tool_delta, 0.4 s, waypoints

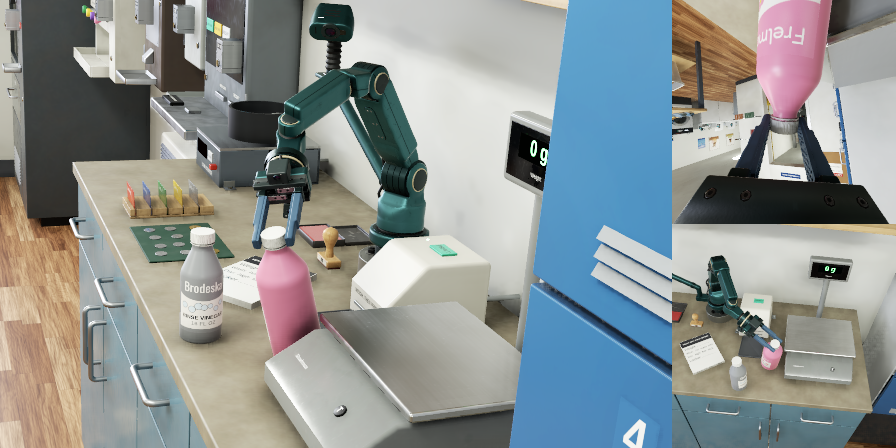R -60 468 1388, -5 42 -91, 97 -19 -14, 37. Camera 680, 2 30 95, 100 -6 0

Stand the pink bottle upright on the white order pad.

R528533466491481474493
